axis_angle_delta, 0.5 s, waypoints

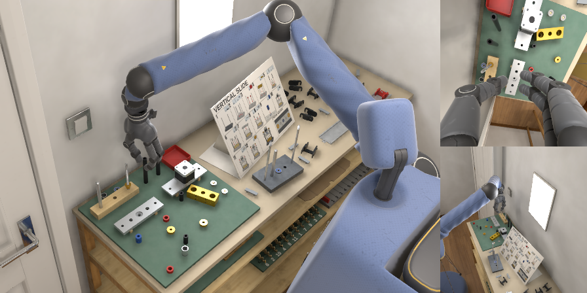R 778 114 1076, -5 -4 -100, -98 -20 6, 22, tips 0 -23 177, 15 22 178, -15 21 178. Base. Camera -219 916 2334, 47 -56 -68, -73 -69 6

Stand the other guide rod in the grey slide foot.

position: 7.8 14.4 -2.6; rotation: 0.08 -0.28 0.96 2.0; gripper: 2.2; thumb: 0.0 0.0 0.0; index: 0.0 0.0 0.0; middle: 0.0 0.0 0.0
base: 0.0 0.0 0.0
